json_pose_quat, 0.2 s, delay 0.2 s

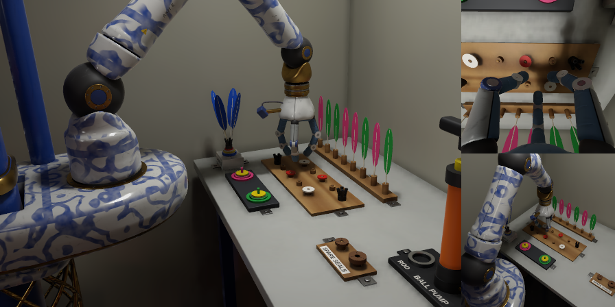R 531 55 62, -1 -1 -100, 60 80 -1, 37, tips 0 -26 147, 23 13 146, -23 13 147. Base. Camera -19 -911 475, 34 88 -35, 92 -38 -6
{"arm": {"position": [0.531, 0.055, 0.062], "rotation": [0.006, -0.316, -0.949, 0.005], "gripper": 0.037, "thumb": [0.000, -0.026, 0.147], "index": [0.023, 0.013, 0.146], "middle": [-0.023, 0.013, 0.147]}, "base": [0.000, 0.000, 0.000]}

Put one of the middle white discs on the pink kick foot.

{"arm": {"position": [0.567, 0.078, 0.061], "rotation": [0.002, -0.315, -0.949, 0.003], "index": [0.022, 0.013, 0.146], "middle": [-0.023, 0.013, 0.146]}}
